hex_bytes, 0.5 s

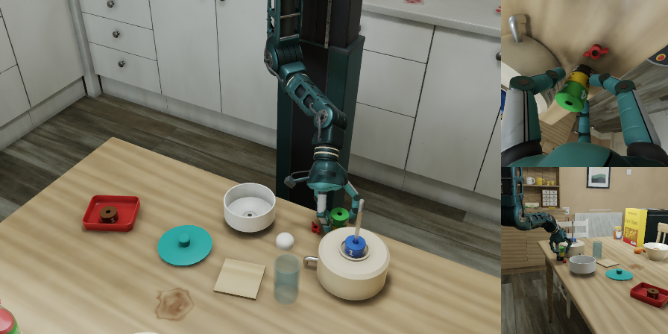R 194 959 985, 18 95 -27, 46 16 87, 52, tips 0 -42 153, 16 9 153, -37 21 153. Camera 1009, -1 63 78, 100 1 0

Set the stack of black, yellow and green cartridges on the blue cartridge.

85783792E800800800A59800800800800800800800800800
